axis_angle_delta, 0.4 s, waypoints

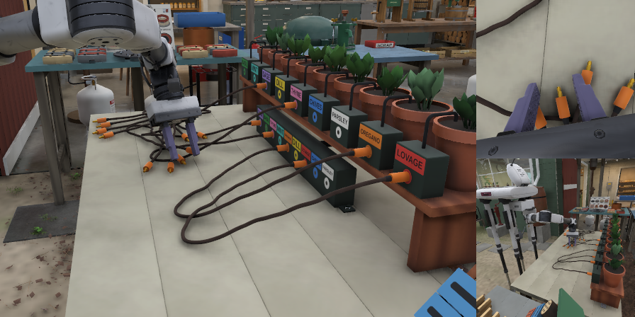R 675 18 34, 14 -48 -86, -96 -29 0, 42. Base. Camera 545 -944 388, 24 90 -36, 97 -26 0

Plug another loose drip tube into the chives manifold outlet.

position: -0.4 -0.1 -0.8; rotation: 0.51 -0.78 0.38 0.1; gripper: 2.0
base: 0.0 0.0 0.0
